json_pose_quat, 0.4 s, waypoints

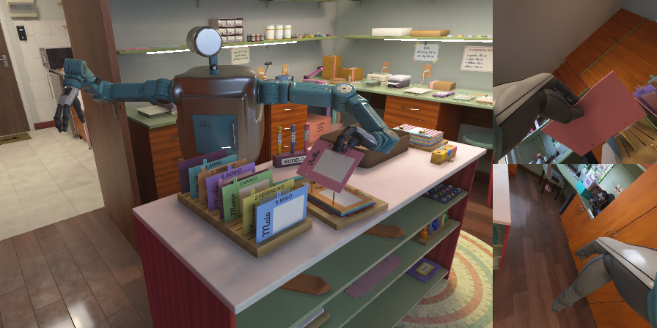R 432 -477 1049, 0 0 -100, 100 0 0, 96, tips 15 -12 123, 21 106 124, 4 106 125. L 504 498 1006, 61 -67 -42, -28 32 -91, 0, tips 15 -40 124, 21 -53 126, 4 -54 125. Base. Camera 1562 395 1385, -91 -17 -38, -17 99 -3
{"right": {"position": [0.432, -0.477, 1.049], "rotation": [0.000, 0.707, 0.708, 0.000], "gripper": 0.096, "thumb": [0.015, -0.012, 0.123], "index": [0.021, 0.106, 0.124], "middle": [0.004, 0.106, 0.125]}, "left": {"position": [0.504, 0.498, 1.006], "rotation": [0.195, -0.304, 0.787, -0.500], "gripper": 0.000, "thumb": [0.015, -0.040, 0.124], "index": [0.021, -0.053, 0.126], "middle": [0.004, -0.054, 0.125]}, "base": [0.000, 0.000, 0.000]}

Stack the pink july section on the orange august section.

{"left": {"position": [0.458, 0.536, 0.920], "rotation": [0.169, -0.310, 0.822, -0.447], "thumb": [0.016, -0.051, 0.119], "index": [0.020, -0.044, 0.122], "middle": [0.004, -0.050, 0.123]}}
